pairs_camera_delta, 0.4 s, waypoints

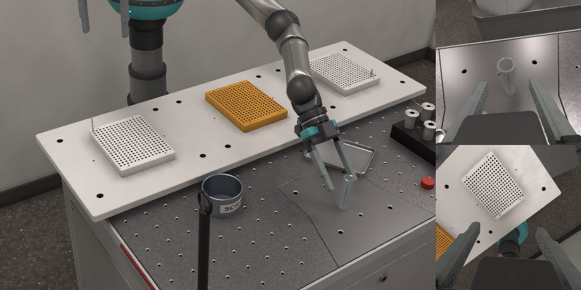R -249 -257 1333, -3 81 59, -98 -14 14, 80. L 279 82 1366, 37 92 -14, -86 28 -43, 58. Camera 885, 3 -81 -59

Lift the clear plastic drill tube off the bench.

R: position x=+0 y=+0 z=+0 rotation rx=+0.1 ry=+0.0 rz=+0.0 | L: position x=+13 y=+38 z=-6 rotation rx=-0.1 ry=+0.1 rz=-0.1
